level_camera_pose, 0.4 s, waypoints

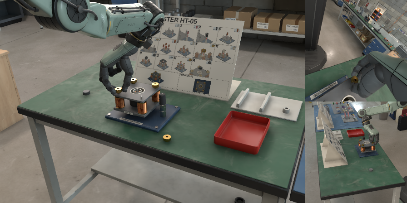R -140 452 951, 0 100 0, -100 0 -1, 17, tips 19 36 148, 30 72 150, 8 73 149, -13 52 67. Base. Camera 565, -2 47 88, 100 5 0
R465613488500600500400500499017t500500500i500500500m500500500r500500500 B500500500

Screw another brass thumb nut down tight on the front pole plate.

R465613488500600500415500553002t502508498i499496499m500496499
